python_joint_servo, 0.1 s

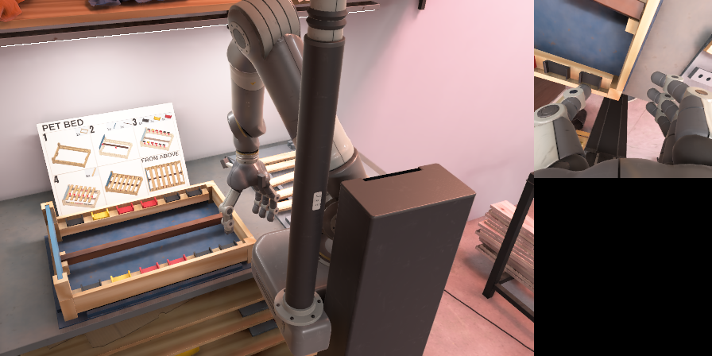R joints -61 25 -51 135 22 47 39, 388 99 120, -11 2 -99, 36 -93 -6, 97, tips 0 -68 176, 30 54 178, 0 53 178, -30 56 178. Torso joints 837. Base. Camera -590 444 919, 78 -32 -54, -36 -93 3
arm.servo_j([-1.068, 0.438, -0.892, 2.355, 0.387, 0.821, 0.687])
arm.gripper.move(0.097)
arm.move_thumb(0.000, -0.068, 0.176)
arm.move_index(0.030, 0.054, 0.178)
arm.move_middle(0.000, 0.053, 0.178)
arm.move_ring(-0.030, 0.056, 0.178)
torso.move(0.837)
base.move(0.000, 0.000, 0.000)

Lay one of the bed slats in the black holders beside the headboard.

arm.servo_j([-0.972, 0.442, -0.861, 2.338, 0.365, 0.817, 0.548])
arm.gripper.move(0.077)
arm.move_thumb(0.000, -0.058, 0.176)
arm.move_index(0.030, 0.042, 0.178)
arm.move_middle(0.000, 0.041, 0.178)
arm.move_ring(-0.030, 0.044, 0.178)
